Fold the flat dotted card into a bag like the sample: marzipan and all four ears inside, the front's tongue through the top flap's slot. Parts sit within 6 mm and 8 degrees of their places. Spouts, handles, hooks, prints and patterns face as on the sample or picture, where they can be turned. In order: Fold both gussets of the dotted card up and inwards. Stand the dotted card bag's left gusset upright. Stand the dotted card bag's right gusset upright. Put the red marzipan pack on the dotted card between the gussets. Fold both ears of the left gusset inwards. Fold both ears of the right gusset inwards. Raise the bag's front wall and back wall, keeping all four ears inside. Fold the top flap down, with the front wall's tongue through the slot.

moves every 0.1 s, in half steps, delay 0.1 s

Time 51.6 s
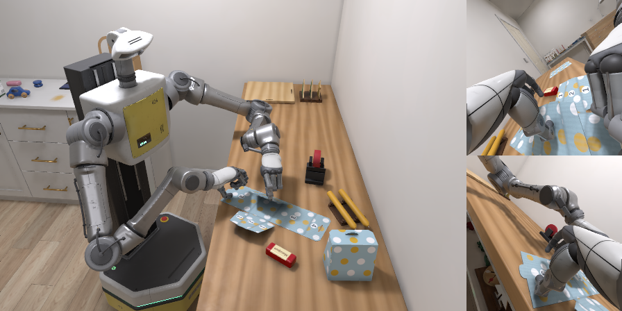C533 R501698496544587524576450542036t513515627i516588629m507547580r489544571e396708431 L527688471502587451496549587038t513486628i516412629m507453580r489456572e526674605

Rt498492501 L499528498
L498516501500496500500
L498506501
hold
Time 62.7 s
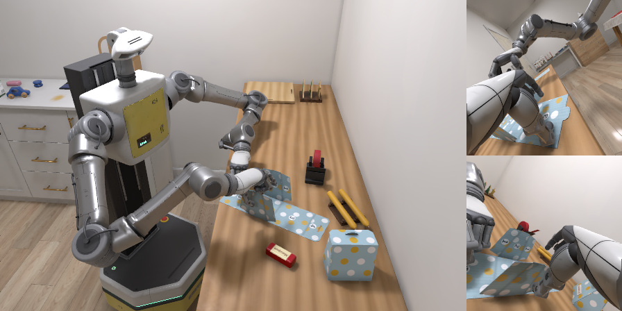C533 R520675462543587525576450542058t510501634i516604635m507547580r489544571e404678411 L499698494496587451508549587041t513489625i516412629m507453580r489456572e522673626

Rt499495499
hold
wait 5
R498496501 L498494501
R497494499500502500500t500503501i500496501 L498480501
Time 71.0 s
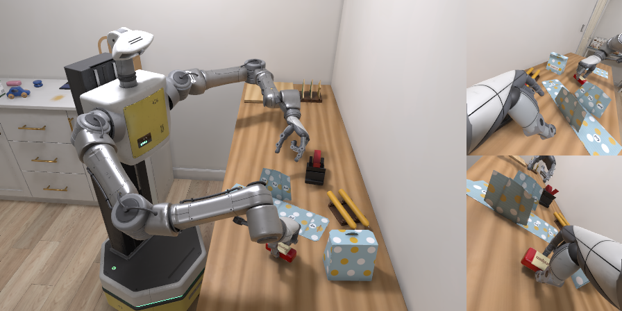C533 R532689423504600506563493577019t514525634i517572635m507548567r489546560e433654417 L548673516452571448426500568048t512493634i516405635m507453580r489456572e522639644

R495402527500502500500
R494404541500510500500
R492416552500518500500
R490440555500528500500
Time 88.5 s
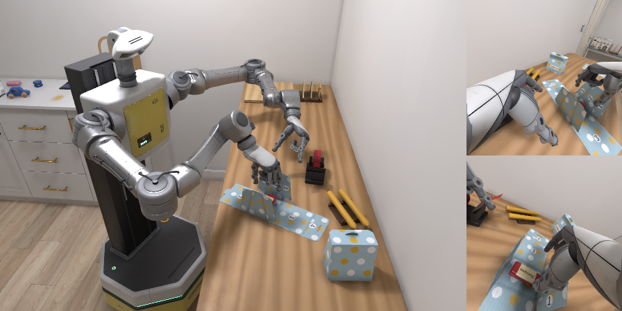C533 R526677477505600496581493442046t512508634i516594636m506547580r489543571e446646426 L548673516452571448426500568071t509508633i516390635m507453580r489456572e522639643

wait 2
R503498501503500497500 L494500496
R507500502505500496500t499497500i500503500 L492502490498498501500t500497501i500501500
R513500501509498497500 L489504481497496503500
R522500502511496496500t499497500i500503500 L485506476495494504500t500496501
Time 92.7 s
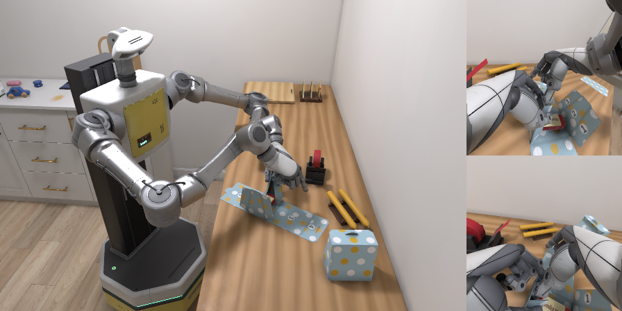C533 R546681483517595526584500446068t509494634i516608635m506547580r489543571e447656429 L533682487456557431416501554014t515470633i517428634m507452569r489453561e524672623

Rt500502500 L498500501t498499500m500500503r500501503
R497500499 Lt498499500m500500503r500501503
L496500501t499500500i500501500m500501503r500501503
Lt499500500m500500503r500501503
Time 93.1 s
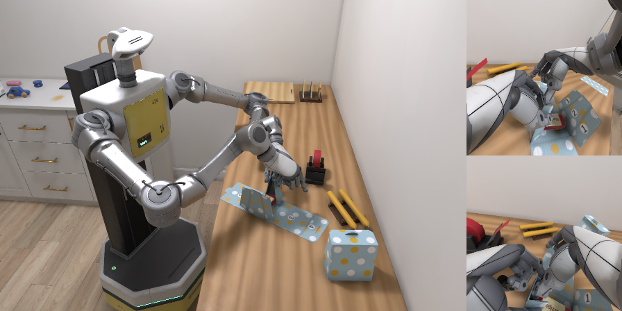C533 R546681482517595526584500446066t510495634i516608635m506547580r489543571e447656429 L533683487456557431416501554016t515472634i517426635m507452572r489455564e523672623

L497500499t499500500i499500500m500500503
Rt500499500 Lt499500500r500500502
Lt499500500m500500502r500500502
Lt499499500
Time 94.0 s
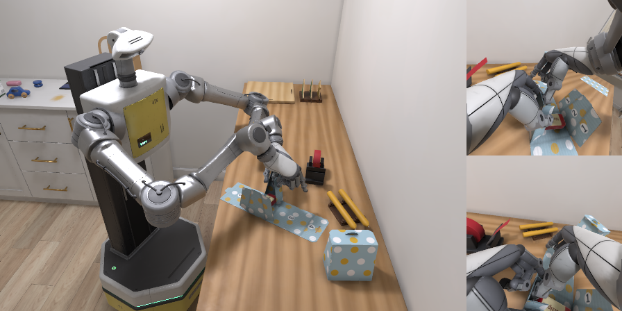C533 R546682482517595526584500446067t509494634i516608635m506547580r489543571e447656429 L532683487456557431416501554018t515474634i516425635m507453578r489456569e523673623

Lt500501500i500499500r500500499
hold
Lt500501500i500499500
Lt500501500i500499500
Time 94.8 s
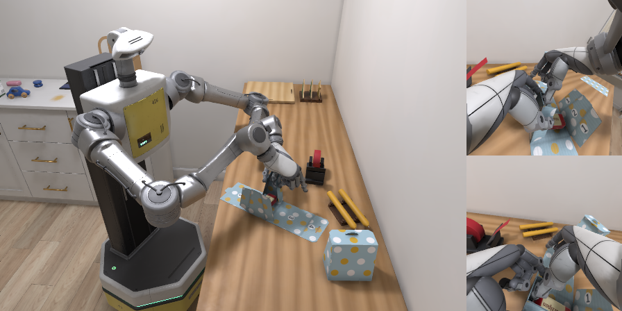C533 R546682482517595526584500446067t509494634i516608635m506547580r489543571e447656429 L532683487456557431416501554029t513481634i516417636m507453578r489456569e523673623

Lt498514499i500488500
Li500492501m500500501r500501501
Lt499504500
hold
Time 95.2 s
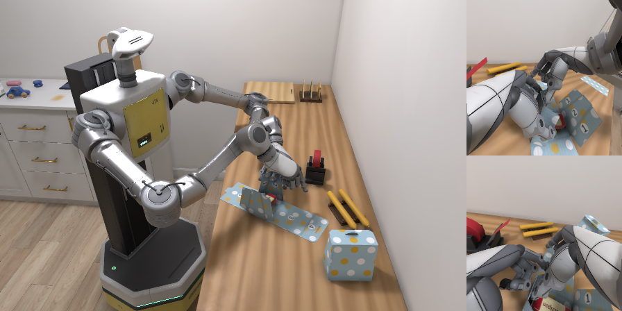C533 R546682482517595526584500446067t509494634i516608635m506547580r489543571e447656429 L532683487456557431416500554054t511498633i516400635m507453580r489456571e523673623

hold
hold
Lt500499500
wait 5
R497494499
R497482499
R494466496
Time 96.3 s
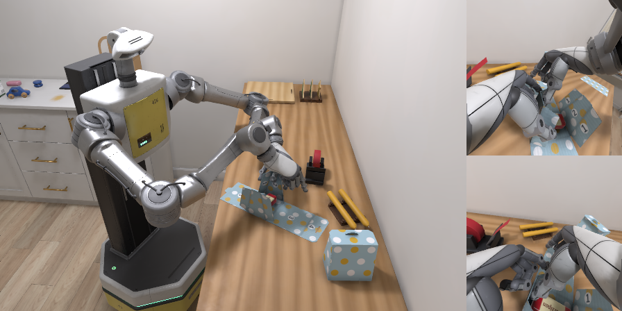C533 R546681482517595526584500446067t509494634i516608635m506547580r489543571e447655429 L532683487456557431416501554056t511498633i516399636m507453580r489457571e523673623

R491448493
R486438484 L500498504
R475438473503500497500 L504496511e503484509
R458452456507500495500t500502500 L512492521502500499500
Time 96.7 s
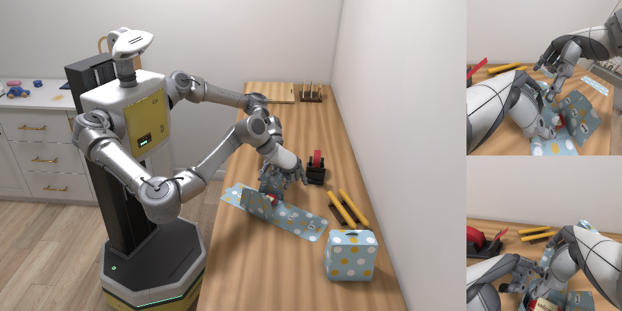C533 R544670480517595527584500446067t509494634i516608635m506547580r489543571e446650426 L533683488456557431416501554056t511498633i516399636m507453580r489457571e524671624

R443472438511500494500t501503500i501497500 L521486533504500499500
R432486427512500493500e415512438 L528474535509500495500t500502500i500498499
R429490424512500493500i501500500 L531458525519500487500
R431494428514498493500t500507501i500495501m500500499r500500499 L528448511527500481500
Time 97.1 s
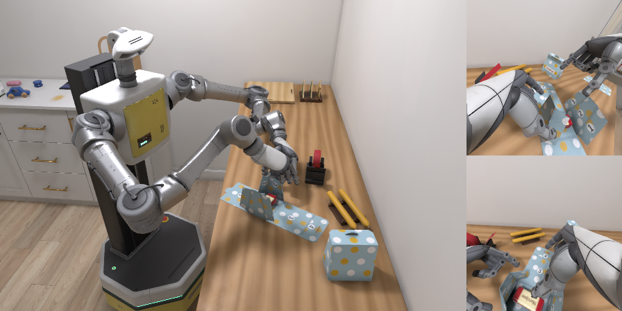C533 R534665469522592533584500446063t510497634i516605636m506547580r489543571e434651417 L537680494457560433416500554056t511499633i516399636m507453580r489457571e524664629

R434502437516496492500t500502500i499497500m500500501r500500501 L523446500529500481500
R441510449518492491500t500502500i500498500m500501500r500501500 L521446494531500480500t500501500
R453516464518490491500t500498499i500503499m500500501r500500501 L521446494531500480500t500502500i500498500
R461522474518490491500t500502500i500499500 L519454495528500483500
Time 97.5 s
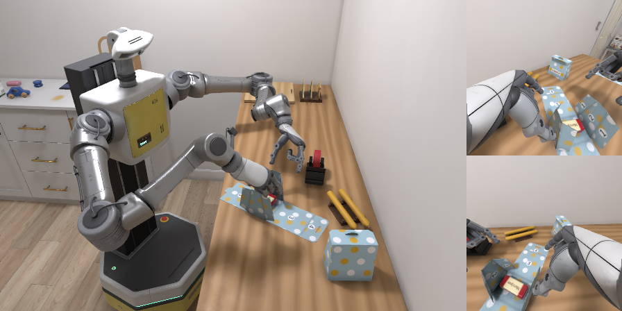C533 R521665456526586544585500448058t510500634i516602636m506547580r489544571e412656407 L544670495466578447416501554058t510500633i516397635m507453580r489457571e530646624

R463524480518488491500t501504500i500497500 L514466497521500488500
R464524483518488491500t501505500i500496500 L506478500512500491500
R464524483518488491500i500497500 L501488502505500496500
R469522486516490492500t501503500i500497500e445514495
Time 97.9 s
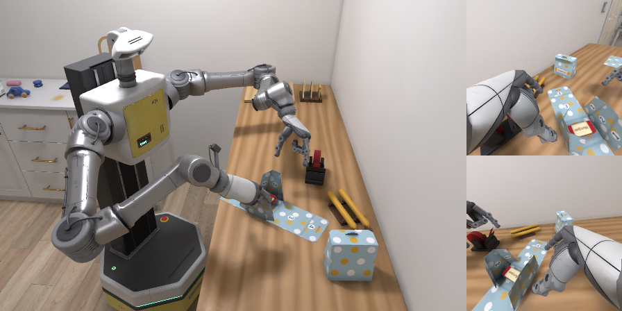C533 R513669451528578557590501456053t511504634i516600636m506547581r489543572e397662404 L547663495474588460416500554061t510502633i516395635m507453580r489457571e532636618

R477516489511492494500i500497500
R486508492507496495500i500497500
R493502498t500503500m500500499r500500499
Rt500508500i500494500m500500497r500500497
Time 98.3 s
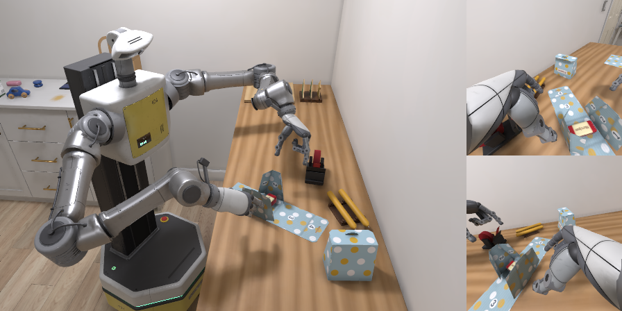C533 R508673449528571565592500461049t511507634i516596636m506547581r489543572e387664403 L547663495475588461416500554061t510502633i516395635m507453580r489457571e532636617

Rt500499500i500499500m500501500r500500499 L498498501
Rt500497500m500500501r500500501
hold
hold
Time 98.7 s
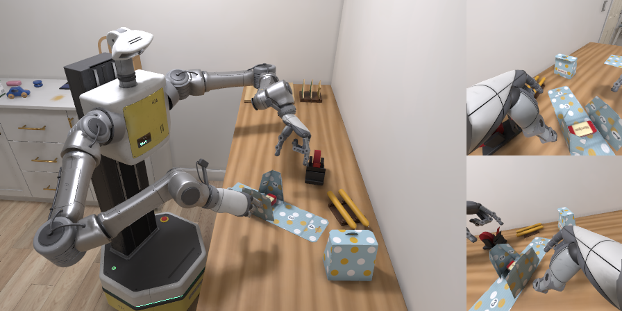C533 R508673449528570565592500461046t512508634i516594636m506547580r489543571e387664403 L547663495475588461416500554061t510502633i516395635m507453580r489457571e532636617

R500500504 L499498503
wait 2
L499498503
hold
L498498501i500501500
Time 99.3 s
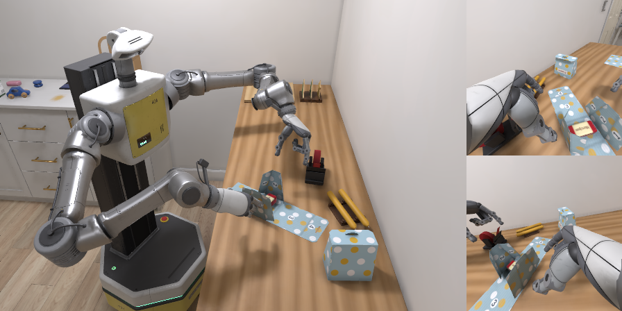C533 R508673449528570565592500461048t511507634i516595636m506547580r489543571e387665403 L548663495475588461416500554061t510502633i516395635m507453580r489457571e532636617

R500500504 L493498488501500497500t500502500i500499500
R503502508502502499500 L484500470505500496500
R504506511506506498500 L470502441509502495500e512494427
R506508517507510495500 L458504415510504492500t500499501i500501501e513494401
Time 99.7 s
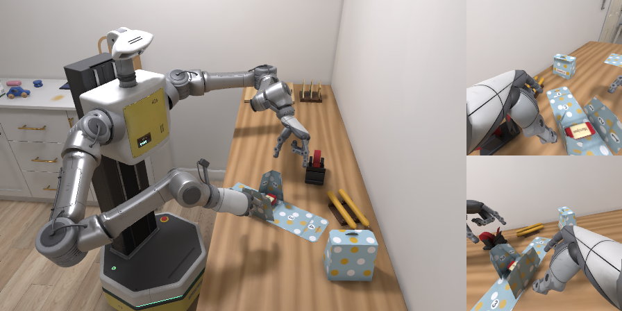C533 R509674450529569566591500459048t511507634i516595636m506547580r489543571e388667404 L545663488476590464416500555064t510504633i516394635m507453580r489457571e533635609

R505508519507510495500 L451504403512504491500t500502501i500498501e509492386
R505510519507510495500 L451506403512502491500t500503500i500497500e501492382
R506510521507510495500 L454514410510502492500i500498500e494496391
R506510523507510495500 L459528424508502493500
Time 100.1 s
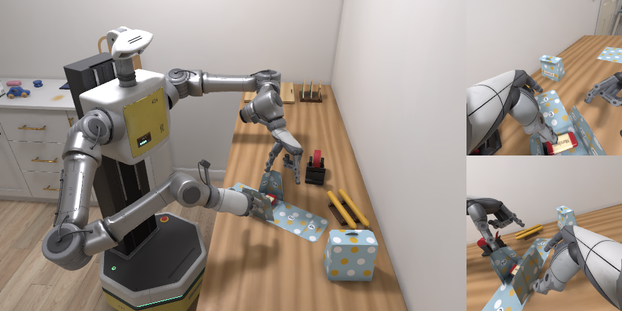C533 R510676454536565567588500453048t511507634i516595636m506547580r489543571e388672406 L536665470480594472418500557066t509506634i516393636m507453580r489457571e534633591

R508508523507510495500 L473542450505502496500
R508508523507510495500 L485552478
R508510523507510495500 L491552493
R508508523506510498500 L493540494
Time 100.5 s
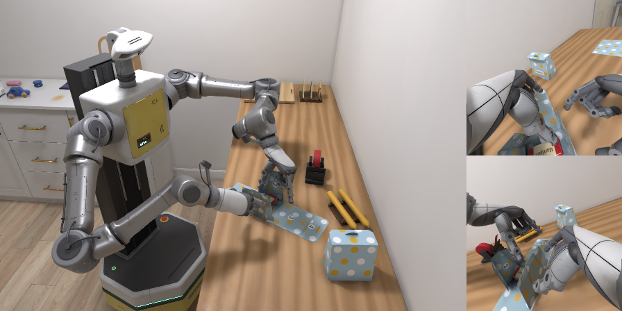C533 R513678458544560567584499446048t511507634i516595636m506547580r489543571e391683411 L531676460482595475418500558068t509507634i516392635m507453580r489457571e532639577

R504506518506508498500 L493524494499500498500
R503504514503506497500 L494510496
R506502515 L495500498
R510500520 L496498501
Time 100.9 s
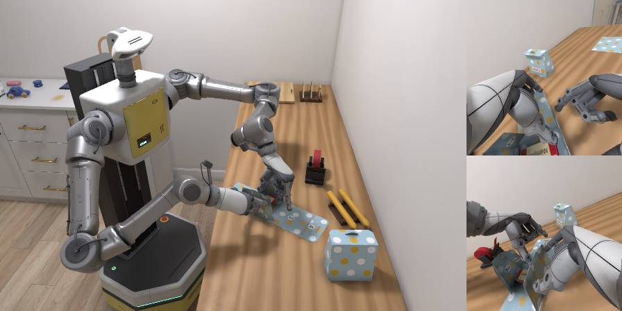C533 R514680461548557567581500442048t511507634i516595636m506547580r489543571e393689415 L530680458483595475418500558068t509507634i516392635m507453580r489457571e532642575

R512500521 L499500503
R513500519
R511500519
R511500517t500503500i500498500 Lt500499500
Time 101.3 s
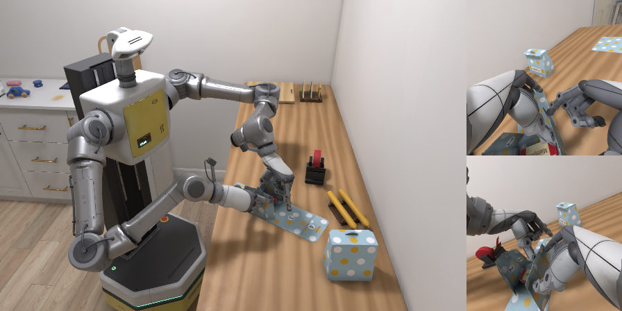C533 R517680465548557567581500442048t511507634i516595636m506547580r489543571e396690416 L530680459483595475418500558068t509507633i516392635m507453580r489457571e532642575

R509502518t500509500i500492500m500500497r500500497 L498500501
R508502516t501515500i501486500
R507504514t501515499i502486499m500500496r500500497 L496500501
R507504512t500510499i501491499m500500497r500500497 L496500501t500498501
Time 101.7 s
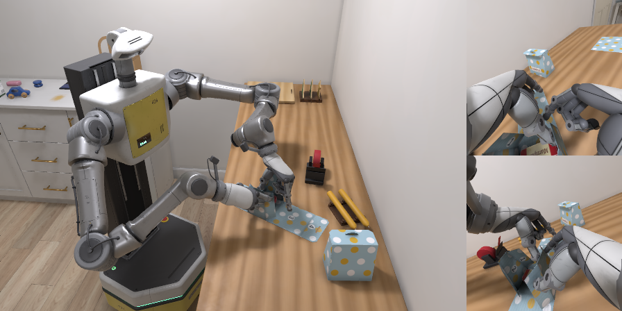C533 R519681468548557567581499442037t512513634i516587636m506547577r489543568e399692418 L530680459483595475419500558068t509507633i516392635m507453580r489457571e532642575

R503502509t499505500i500497500m500500497r500500497
R503502509t500507500i500495500m500500497r500501497 L498500501
R503502508t500507500
R503502508t500507499i500494499 L496502501
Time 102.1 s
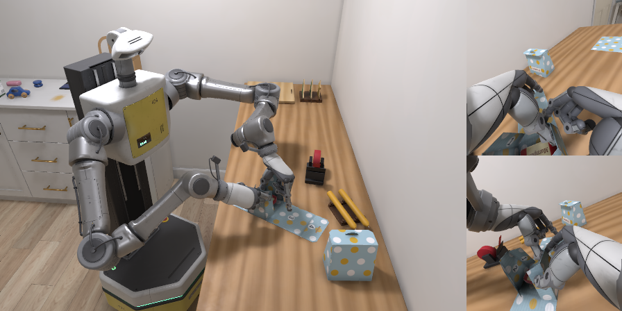C533 R519681469548557566581499442031t513518634i517583635m506547573r489544565e400692419 L530680459483595475419500558068t509507634i516392635m507453580r489457571e532642575

R502502506t500508499i501493499 Lt500498500
R501502504t500510499i501492499 L497502499
R501502502t500510499i501491499m500501499r500501499 L497502499
R499502503t499511498i500491499m500501498r500501498
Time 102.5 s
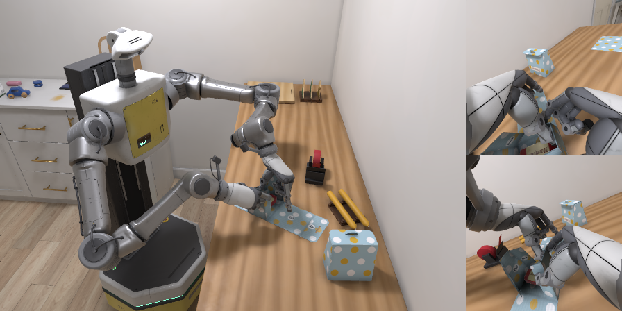C533 R520682469548557567581500442025t514522634i517579635m506547573r489544564e401693419 L530681459482595475419500558068t509507633i516392635m507453580r489457571e532642575

R499502503t499512498i500490499m501501497 Lt500498501
R499502503t499512498i501490499r500501498 L498500501t500498501
R501502502t499509499i501493499m500500498r500501498
R501502502t498502500i500499500m500500498 L499500503
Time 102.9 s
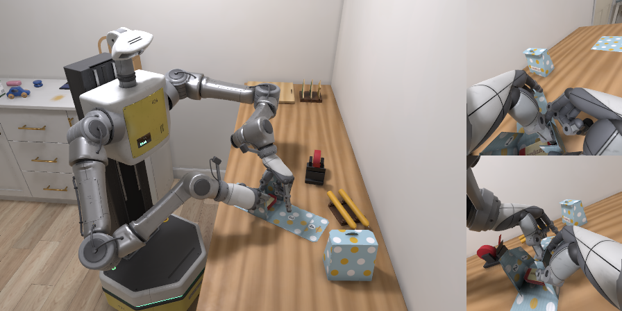C533 R520682469548557567581499442015t515529633i517572634m507548569r489546562e401693420 L530681459483595475419500558067t509506634i516392635m507453580r489457571e531643575

Rt498501500m499500500r500499500
R499502503t498500500i500501500m500500502r500499502
R498502501t498502500i500498500m500499503r500499503 L500500500t500499500
R498502501t498501500i500498500m500499503r500499503
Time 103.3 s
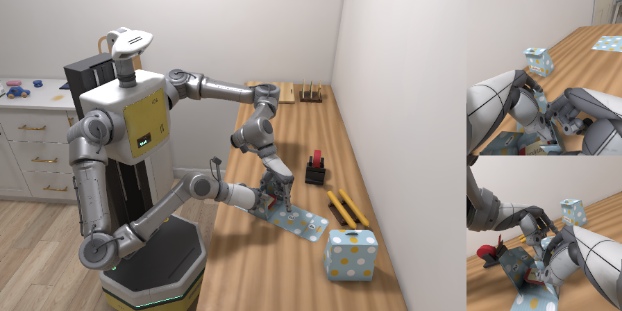C533 R520683469548557567581500442017t515528634i517574635m507548570r489545562e401693420 L530681459483595475419500558067t509506634i516392635m507453580r489457571e531643575

Rt499501500i500499500m500499503r500499503
Rt499501500m500500503 Lt500499500
Rt499500500m500500503r500500502
Rt499500500i500499500m500500503r500500502
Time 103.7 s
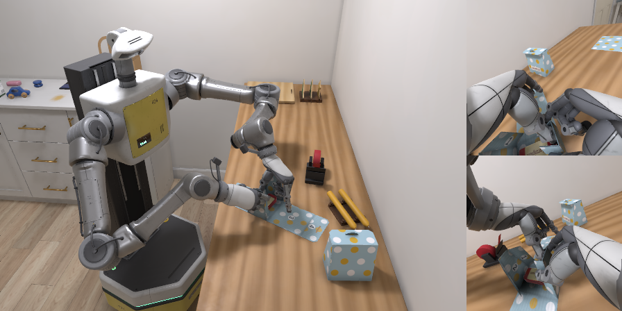C533 R520683469548557567581500442017t515527634i517575635m507547574r489544566e400694420 L530682459483595475418500558067t509505634i516392635m507453580r489457571e531643575

Rt499500500m500500503r500500502
Rt499501500r500499502 L499498503
Rt499501500i499499500 Lt500501500
Rm500500501r500500501
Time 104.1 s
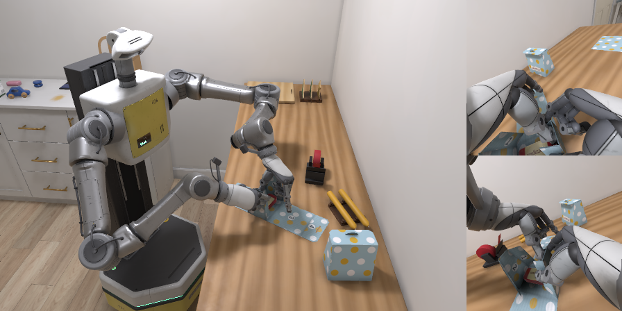C533 R520683469548557567581500442019t515526634i517575635m507547577r489544568e400694420 L530682459483595475418500558066t509505634i516392635m507453580r489457571e531643575

Rt500501500i500499500
Rt500501500i501499500m500500499
Rt500499500i501500500m500500499r500500499
Ri500501500
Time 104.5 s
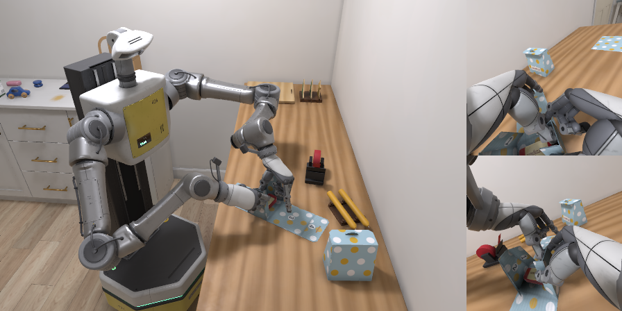C533 R520683469548557567581500442020t514525635i517576636m507547577r489544569e400694420 L530682459483595475418500558067t509506634i516392635m507453580r489457571e531643575

Rt500499500
Rt500499500i500501500
Rt499496500i500503500
Rt499492499i500508499m500500502r500500501
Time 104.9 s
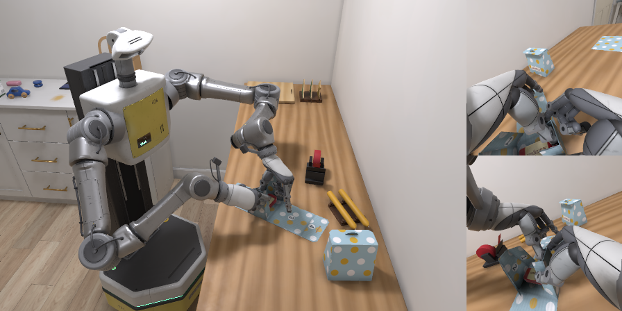C533 R520683469548557567581500442024t514523635i517579636m507547577r489544568e400694420 L530682459483595475418500558067t509506634i516392635m507453580r489457571e531643575

Rt498488499i499512499m500500503r500500502
Rt498486499i499515499r500500503
Rt498486499i500513500
Rt499491500i500509500
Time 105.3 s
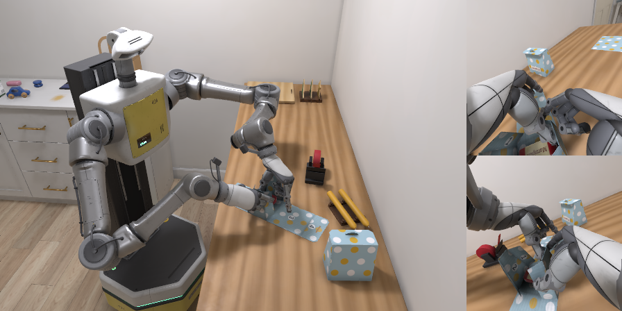C533 R520683469548557567581500442046t512508634i516594635m507547579r489544571e400694420 L530682459483595475418500558067t509506634i516392635m507453580r489457571e531643575

hold
Ri500501500m500500501
hold
Rt500501500
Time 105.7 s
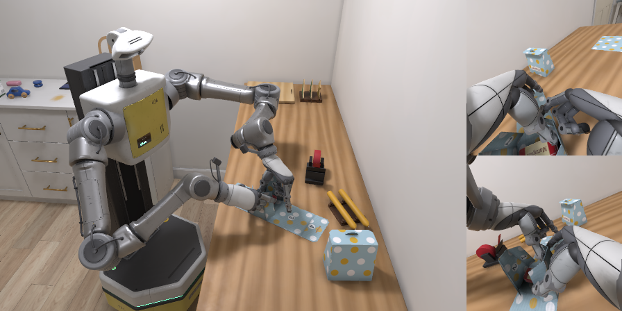C533 R520683469548557567581500442055t511502634i516600635m507547580r489544571e400694420 L530682459483595475418500558067t509506634i516392635m507453580r489457571e531643575

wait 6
L499494503
L500484504
L500468506
L503448509e503468501
R497498499 L509438512t500498500i500501500e504456505
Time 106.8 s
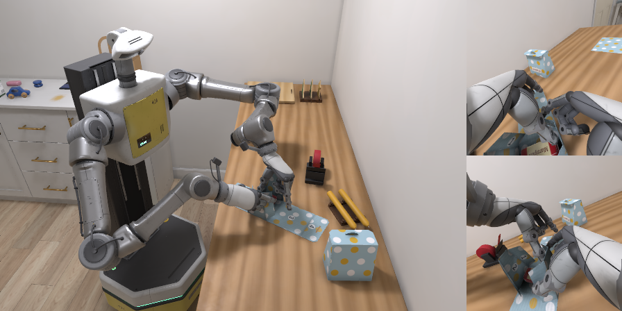C533 R520683469548557567581500442055t511502634i516600635m507547580r489544571e400694420 L530678459483595475418501558067t509506634i516392635m507453580r489457571e532641575

R493496492 L516440513504504500500i500501500
R482492481e479482482 L520454514506506500500t500493501i500505501m500500498r500499498
R470488466 L523472515508506499500t500499500i500501500m500499500r500499500
R460480455499496503500t500502500i500498500 L522484513510506498500t500497500i500504500m500500501r500500501
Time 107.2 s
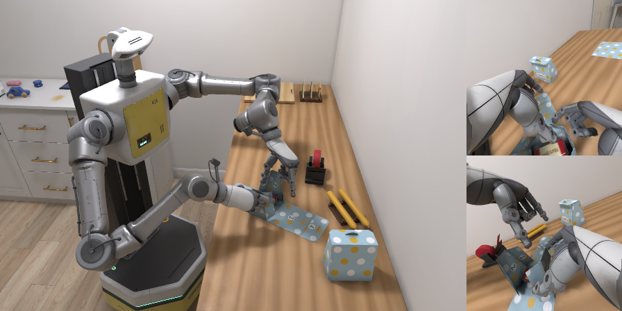C533 R517682466548557566581500442055t511502634i516600635m507547580r489544571e395691416 L534666462482596478420499560061t510502634i516395636m507453579r489456570e532630577

R447470449493490505500 L524490512510506498500
R436458447488484507500t501503500i500496500 L524492512508508497500t500498499i500503499
R427450448483480511500t500503501i500496501 L524492512508508497500t500498499i500503499
R432450455483482511500t500508501i500491501m500500498r500500499 L522494513508506499500t501497500i500504500
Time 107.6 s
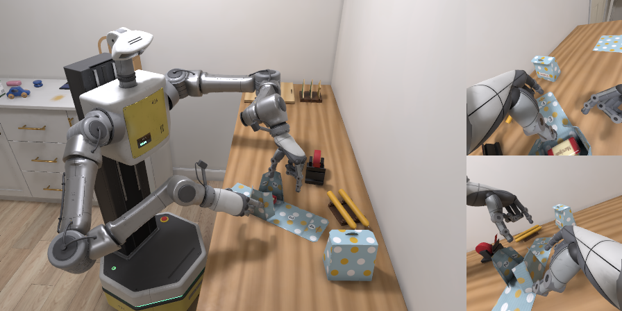C533 R507677456542562567585499447052t511504634i516598635m507547580r489544571e385679408 L539665464482597485423496564058t510500634i516399636m507453580r489457572e532628577

R450462468488486507500t500502500i500499500m500501500r500499500 L523494515508506499500
R470478481493490505500 L525494514508506497500t500493501i500507501m500500499r500500499
R486488492m500500501r500500501 L526492512509506497500t500498500i500502500m499500500
L524492512510506498500t501497500i500503500m499500500
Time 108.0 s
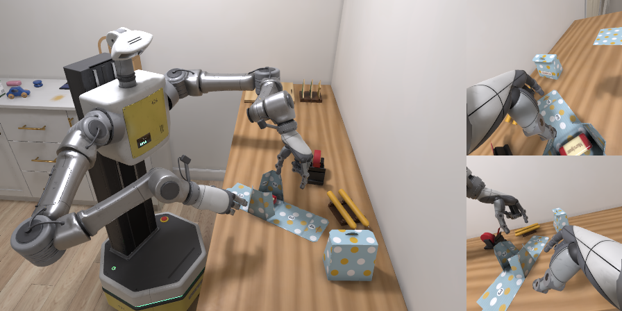C533 R496670448532570564590500456047t512508634i516594635m507547580r489543571e374661402 L544664467483598492426492567051t511496634i516404636m507453580r489457571e532626577

L522494513508508499500t500498500i500502500m500500501
L522494513508508499500t501497500i500503500m501500500r500500501
L525492514508506497500t501497500i500503500
L522494513508506497500i500503500
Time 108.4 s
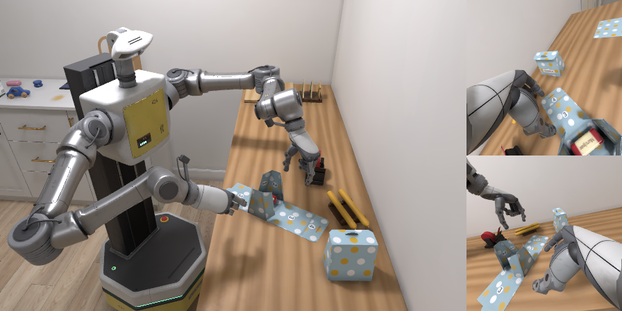C533 R495669447531570564590500457048t512507634i516595635m507547580r489543572e374660402 L549663469483599500430488570046t512492634i516407636m507453581r489457571e531623576

L522494513510506498500t501497500i500503500
L524494512510506498500t501495500i500504500
L524494512508508497500t501497500i500504500
L522494513508508497500t501496500i500504500
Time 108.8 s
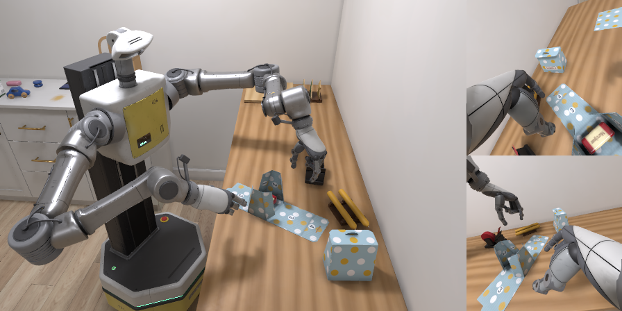C533 R495669447531570564590500457048t512507634i516595635m507547580r489543572e374660402 L555662472485599508434484573039t512488634i516412636m507453580r489457572e531621574

L522492513508506499500t501494500i500505500
L519492512508506499500t500501500i500502500
L514494510506504498500t500497500i500507499m500500499r500500499
L509496507504502499500t500501500i500502500m499500500
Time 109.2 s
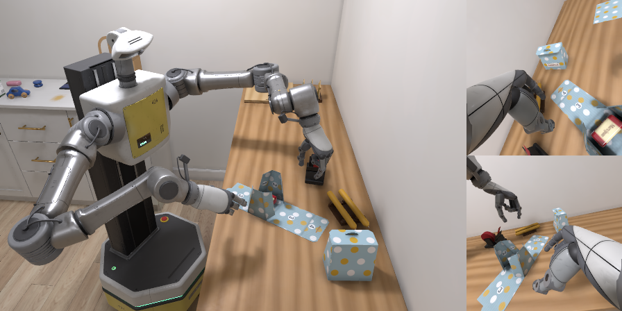C533 R495669448531570564590500457048t512507634i516595635m507547580r489543572e374660402 L559661474486598514437480575033t513484634i516417636m507453580r489457572e530620573

L504498505t501497500i500501500
Lt501496500
Li500504499
Lt500500499i499500500r500500501
